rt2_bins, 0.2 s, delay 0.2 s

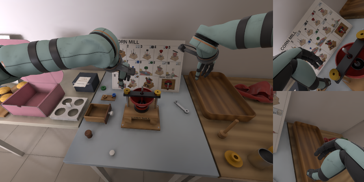R 600 -278 202, 0 0 -100, 54 -84 0, 34, tips 13 16 104, 20 63 105, 5 63 105. L 542 54 212, 1 1 -100, -97 26 -1, 37, tips 13 -15 105, 20 -64 106, 5 -65 105. Base. Camera 180 0 502, 73 1 -68, 1 -100 0

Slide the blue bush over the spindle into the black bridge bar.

0 128 128 128 128 128 128 146 128 128 128 128 128 128 128 128 128 151 143 104 128 128 128 138 128 128 128 128 128 128 128 128 128 128 128 128
